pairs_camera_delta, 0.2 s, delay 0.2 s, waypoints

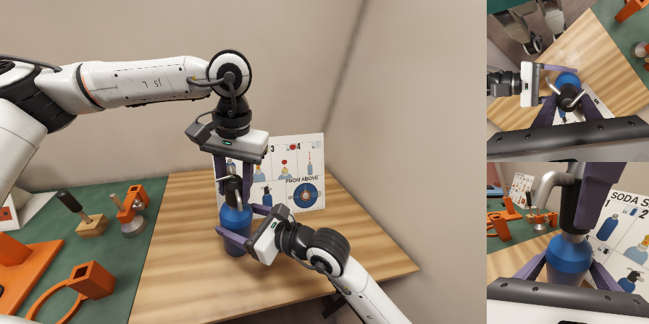R -31 163 474, -70 1 71, 62 -47 63, 93. L -21 75 398, 0 81 59, -92 -23 31, 49. Base. Camera 541, 0 -80 -60

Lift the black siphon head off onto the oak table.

R: position x=+1 y=+2 z=+2 rotation rx=-0.4 ry=+0.0 rz=-0.4 grip=-10 | L: position x=+0 y=-1 z=+0 rotation rx=+0.0 ry=-34.2 rz=-25.4 grip=-10 | base forward=+0 left=+0 turn_left=+0.0
